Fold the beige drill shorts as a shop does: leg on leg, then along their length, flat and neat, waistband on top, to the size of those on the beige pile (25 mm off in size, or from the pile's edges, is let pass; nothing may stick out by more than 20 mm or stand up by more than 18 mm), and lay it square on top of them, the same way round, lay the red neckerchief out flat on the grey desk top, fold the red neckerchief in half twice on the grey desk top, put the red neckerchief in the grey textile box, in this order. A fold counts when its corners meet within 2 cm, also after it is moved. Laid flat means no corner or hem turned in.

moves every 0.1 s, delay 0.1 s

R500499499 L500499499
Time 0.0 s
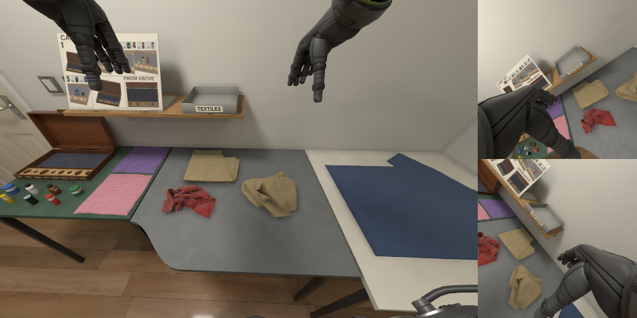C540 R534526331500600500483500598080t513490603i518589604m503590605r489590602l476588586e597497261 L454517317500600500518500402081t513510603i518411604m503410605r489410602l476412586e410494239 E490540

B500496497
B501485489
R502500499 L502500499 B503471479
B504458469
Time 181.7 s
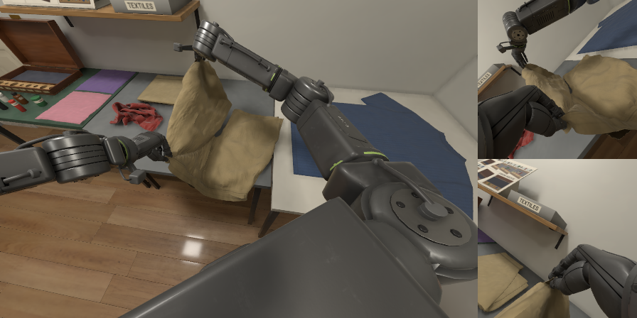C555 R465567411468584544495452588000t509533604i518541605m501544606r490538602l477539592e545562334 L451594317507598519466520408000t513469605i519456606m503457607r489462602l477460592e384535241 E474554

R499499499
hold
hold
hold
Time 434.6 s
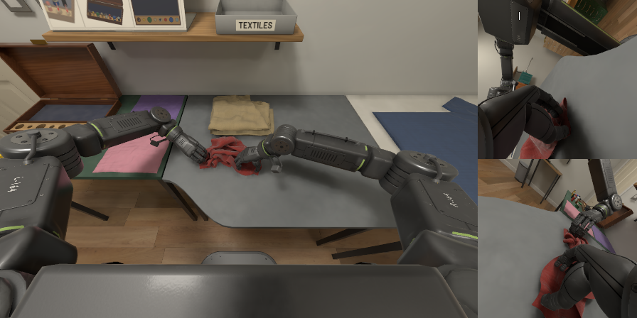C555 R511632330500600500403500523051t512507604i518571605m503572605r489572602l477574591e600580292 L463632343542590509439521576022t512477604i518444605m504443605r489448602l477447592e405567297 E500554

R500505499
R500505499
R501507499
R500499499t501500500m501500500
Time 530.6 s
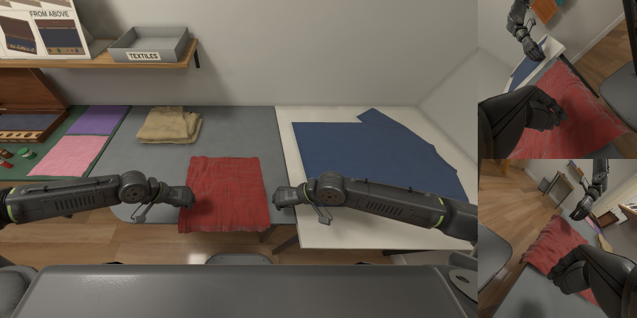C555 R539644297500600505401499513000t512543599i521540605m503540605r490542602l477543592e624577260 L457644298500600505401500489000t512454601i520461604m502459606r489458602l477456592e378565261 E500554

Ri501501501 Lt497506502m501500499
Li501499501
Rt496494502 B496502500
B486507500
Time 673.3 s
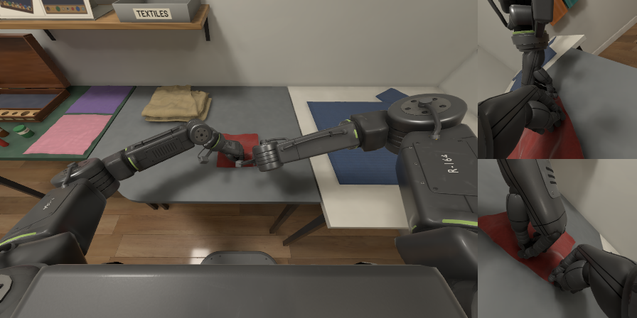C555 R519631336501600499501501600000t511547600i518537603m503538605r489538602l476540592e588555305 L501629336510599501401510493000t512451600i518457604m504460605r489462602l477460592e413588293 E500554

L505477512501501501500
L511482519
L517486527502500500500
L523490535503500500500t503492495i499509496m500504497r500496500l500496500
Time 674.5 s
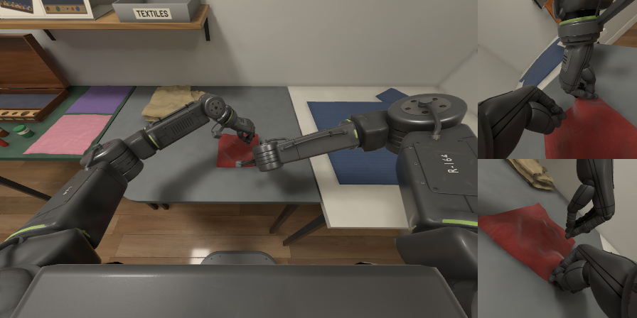C555 R519631335501600499501501600000t511547600i518537603m503538605r489538602l476540592e588555305 L511619353510599506401510495000t512456600i519457606m503461604r489458602l477456592e427582303 E500554

Lt498504500
Li500499500
Lt498504501
hold
Lt497504501
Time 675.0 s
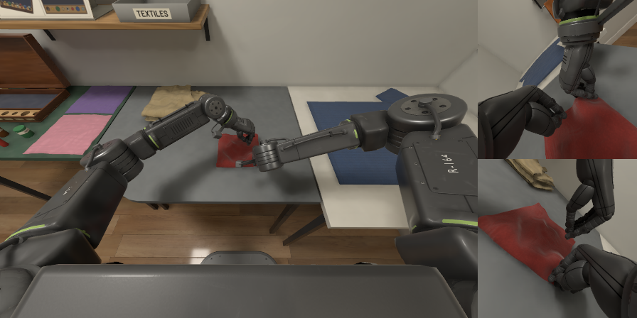C555 R519631335501600500501500600000t511547600i518537603m503538605r489538602l476540592e588555305 L511619353510599506401510495000t512457598i520455606m503462604r489458602l477456592e427582303 E500554

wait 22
R500501499
R500502499
hold
R500503499
hold
hold
hold
hold
hold
hold
hold
hold
hold
hold
hold
hold
hold
hold
L512506509
L522513517
L525522520
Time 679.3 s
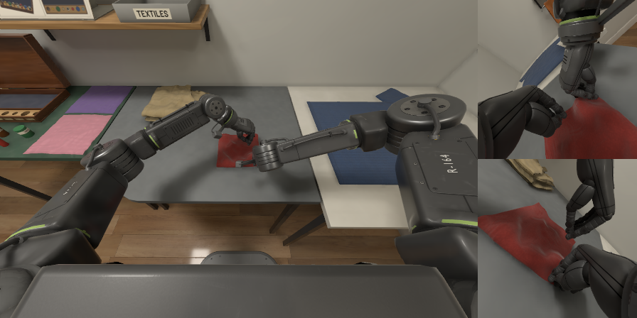C555 R519631336501600500501500600000t511547600i518537603m503538604r489538602l476540592e588555305 L512619354510599506401510495000t512457598i520455606m503462604r489458602l477456592e429583303 E500554

L519526516500499500500
L510521509
L504511503
hold
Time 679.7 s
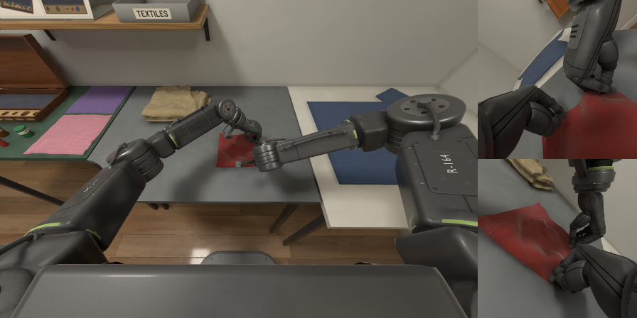C555 R519631336501600500501500600000t511547600i518537603m503537604r489538602l476540592e587555305 L519627360510599505401510494000t512457598i520455606m503462604r489458602l477456592e440584305 E500554

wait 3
R500503499
hold
hold
L500501499
L500503500
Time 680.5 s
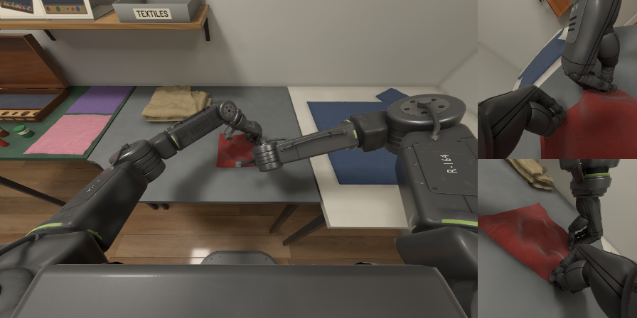C555 R519631336501600500501500600000t511547600i518537603m503537604r489538602l476540592e587555305 L519628360510599506401510494000t512457598i520455606m503462604r489458602l477456592e440585305 E500554

L500504500
L500504499
L500503499
L499503499
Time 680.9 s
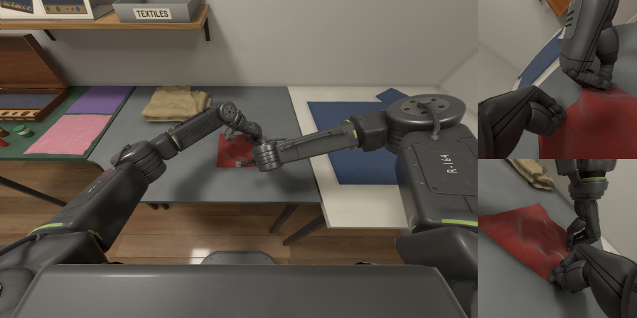C555 R519631336501600500501500600000t511547600i518537603m503537604r489538602l476540592e587555305 L519630360510599505401510494000t512457598i520455606m503462604r489458602l477456592e441585305 E500554

L499504499t498502502i500501500m500500501r500504500l500503500
L500504499t500490497i499508498m501503499l500504500
L500504499t502479490i497516493m501506497
L500499499t503476486i496516491m501507495
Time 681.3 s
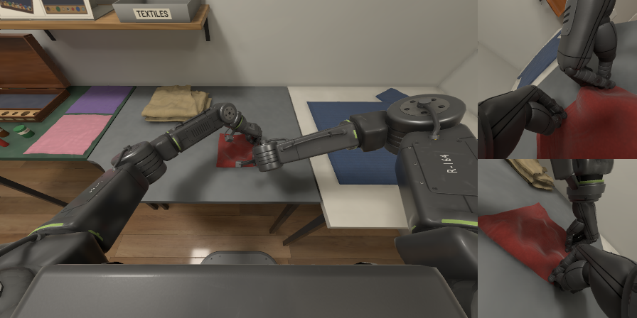C555 R519631336501600500501500600000t511547600i518537603m503537604r489538602l476540592e587555305 L519631360510599506401510494000t513455599i521457606m504462605r489461603l477459592e441586305 E500554

L499499500i499517491
hold
Lt506480487m502509495
hold
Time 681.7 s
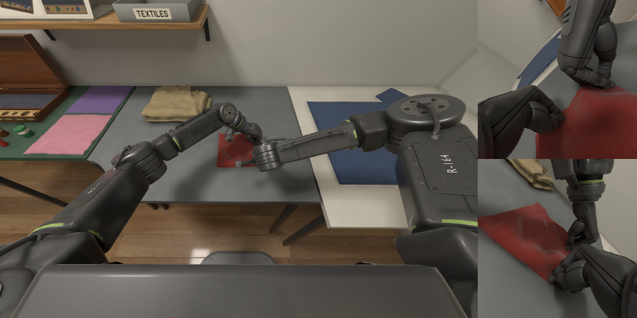C555 R519631336501600500501500600000t511547600i518536603m503537604r489538602l476540592e587555305 L519631360510599506401510494000t510451599i516457605m503460605r489462602l477460592e441586305 E500554

Lt507480488i501516491
hold
Lt506480487i500517491
Li499516492
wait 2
L500500499
L500501499
hold
L500501499
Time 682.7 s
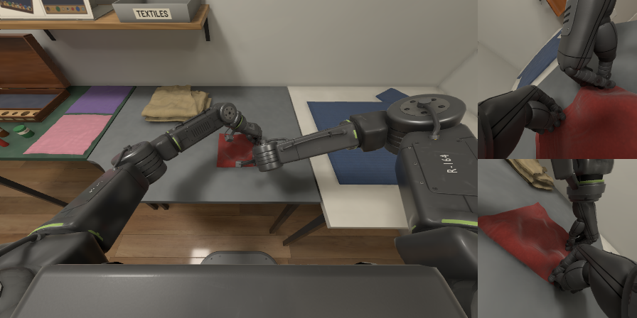C555 R519631336501600500501500600000t511547600i518536603m503537604r489538602l476540592e587555305 L519631360510599506401510494000t512450599i518457604m503460605r489462602l477460592e441586305 E500554

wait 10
L500501500
L500501501
L500500502
L500500503
L500501504
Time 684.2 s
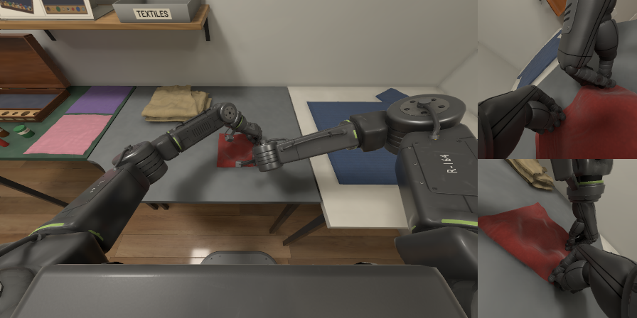C555 R519631336501600500501500600000t511547600i518537603m503537604r489538602l476540592e587555305 L519631361510599506401510494000t512450599i518457604m503460605r489462602l477460592e442586305 E500554

L500501504
L500500504
L500500504
L500500504
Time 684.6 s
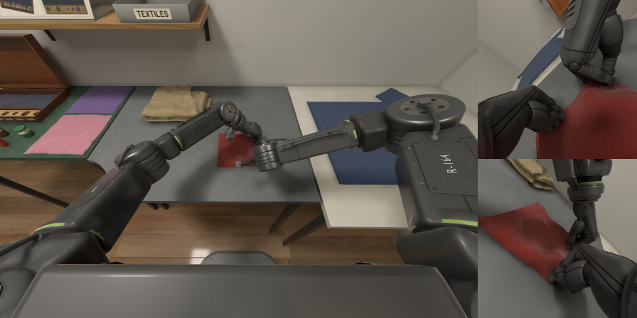C555 R519631336501600500501500600000t511547600i518537603m503537604r489538602l476540592e587555305 L519631362510599505401510494000t512450599i518457604m503460605r489462602l477460592e443585305 E500554

L500500503
L500500503
hold
hold
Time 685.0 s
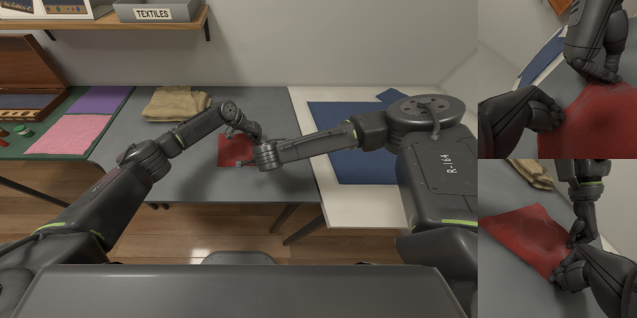C555 R519631336501600500501500600000t511547600i518537603m503537604r489538602l476540592e587555305 L519631363510599505401510494000t512450599i518457604m503460605r489462602l477460592e444585306 E500554

hold
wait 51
L501500502
L502500504
L502500506
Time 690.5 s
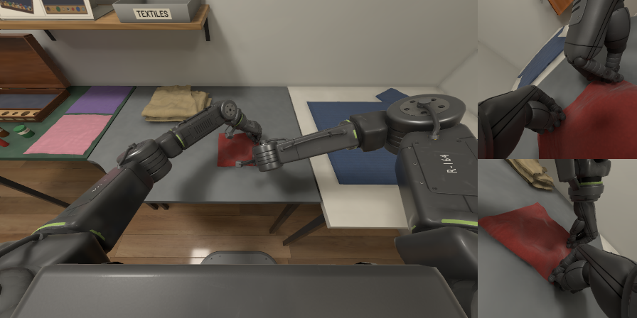C555 R519631336501600500501500600000t511547600i518537603m503537604r489538602l476540592e587555305 L519631364510599505401510494000t512450599i518457604m503460605r489462602l477460592e445585306 E500554

L502500506
L501500506
L502500505
L502500506
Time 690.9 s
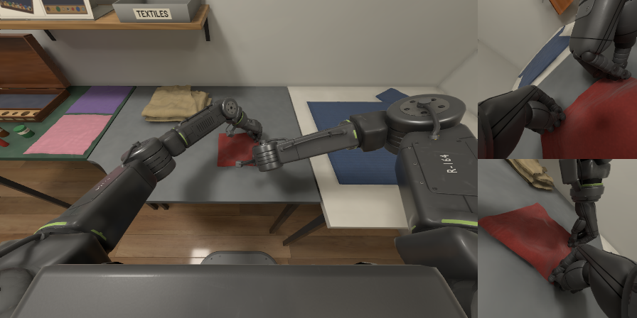C555 R519631336501600500501500600000t511547600i518537603m503537604r489538602l476540592e587555305 L520631366510599505401510494000t512450599i518457604m503460605r489462602l477460592e448584306 E500554

L502500506
L502500506
L501500506
L501500506
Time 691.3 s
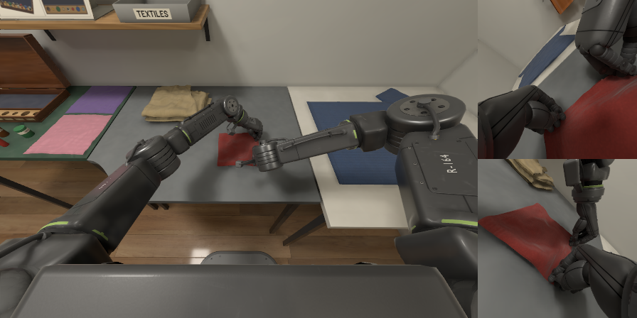C555 R519631336501600500501500600000t511547600i518537603m503537604r489538602l476540592e587555305 L521631368510599505401510494000t512450599i518457604m503461605r489462602l477460592e452582307 E500554

L502500505
L502500505
L502500505
L501500506
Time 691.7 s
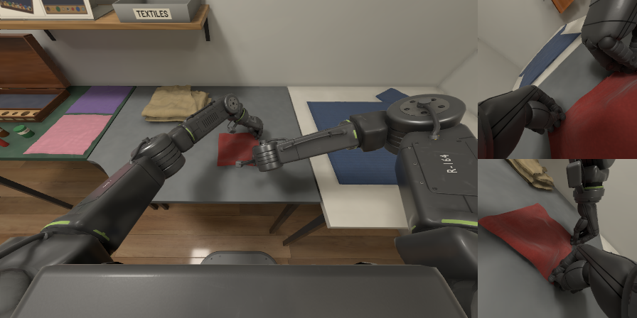C555 R519631336501600500501500600000t511547600i518537603m503537604r489538602l476540592e587555305 L521631370510599505401510494000t512450599i518457604m503461605r489462602l477460592e454581307 E500554

L501500505
L501500503
hold
hold
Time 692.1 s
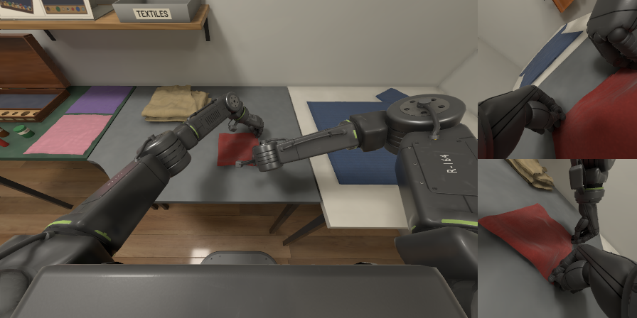C555 R519631336501600500501500600000t511547600i518537603m503537604r489538602l476540592e587555305 L522631372510599505401510494000t512450599i518457604m503461605r489462602l477460592e458579307 E500554

hold
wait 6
L499499499
L499492499
L498485499
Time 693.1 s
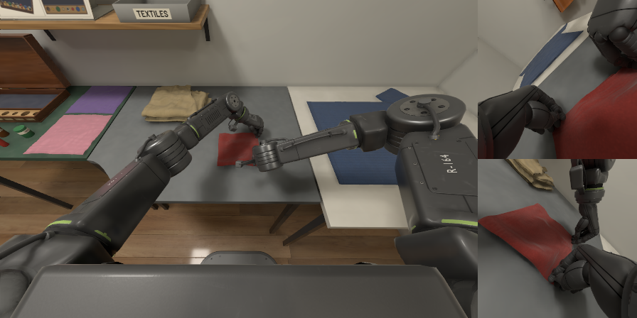C555 R519631336501600500501500600000t511547600i518537603m503537604r489538602l476540592e587555305 L522631373510599506401510494000t512450599i518457604m503461605r489462602l477460592e459579307 E500554

L497481499500500499500
L494481498500499499500
L491481498500497499500
L488482498500495499500
